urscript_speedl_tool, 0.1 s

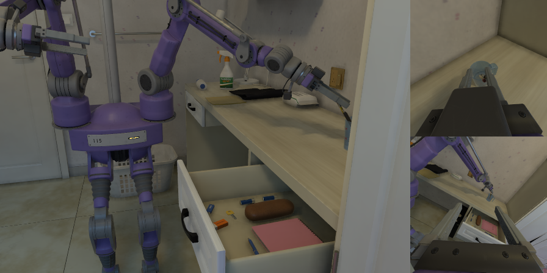R -317 50 899, 91 19 36, 41 -36 -84, 80. L 415 224 974, 79 51 -34, -39 0 -92, 30. Camera 554, 0 32 95, 100 1 0

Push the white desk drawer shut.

speedl(in_tool([0.000, 0.000, 0.000, 0.00, 0.00, 0.00]), a=5) # right
rq_move(0) # right
speedl(in_tool([0.000, 0.000, 0.000, 0.00, 0.00, 0.00]), a=5) # left
rq_move(159) # left
